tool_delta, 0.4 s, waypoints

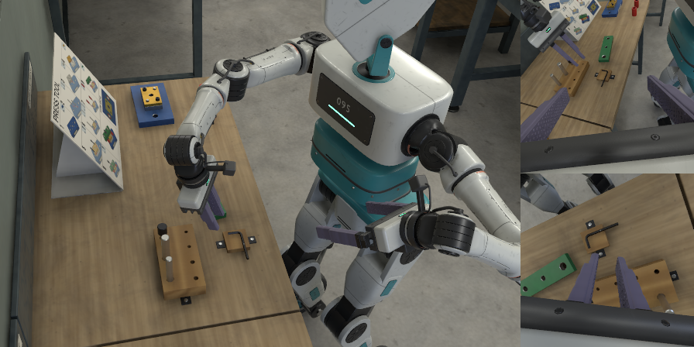R -40 1070 1003, 26 95 17, -25 24 -94, 29. L 232 899 855, -53 57 63, 80 8 60, 128. Base. Camera 1220, 4 68 74, 100 -6 0

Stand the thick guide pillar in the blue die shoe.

R476519484474523566504 L500500500 B500500500
